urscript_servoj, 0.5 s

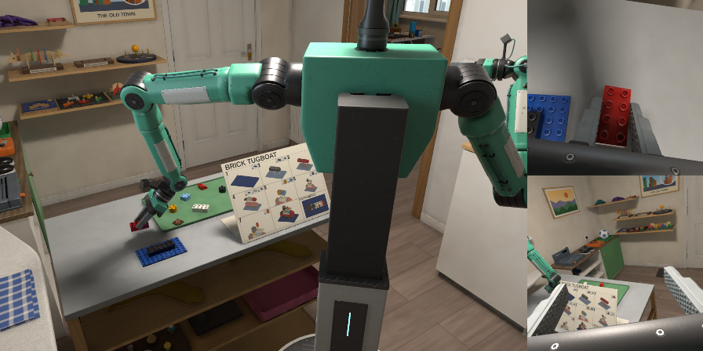R joints 13 32 31 129 -67 84 -26, 428 -289 1396, 34 94 -7, 94 -34 -2, 110. L joints 29 86 -101 93 43 -62 -12, 121 752 877, -40 60 -69, 82 57 1, 30. Torso joints 856. Base. Camera -1009 79 1700, 87 16 -46, 18 -98 -1
servoj([0.2299, 0.5551, 0.5327, 2.2493, -1.1626, 1.4711, -0.4553]) # right
rq_move(0) # right
servoj([0.5071, 1.5046, -1.7633, 1.6167, 0.7523, -1.0846, -0.2043]) # left
rq_move(185) # left
set_torso([0.856])
set_base([0.000, 0.000, 0.0000])

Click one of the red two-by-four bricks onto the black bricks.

servoj([0.2305, 0.5551, 0.5313, 2.2484, -1.1635, 1.4708, -0.4556]) # right
servoj([0.4106, 1.4938, -1.8060, 1.7564, 0.7337, -1.1122, 0.0561]) # left
rq_move(208) # left
set_base([0.000, 0.000, 0.0001])
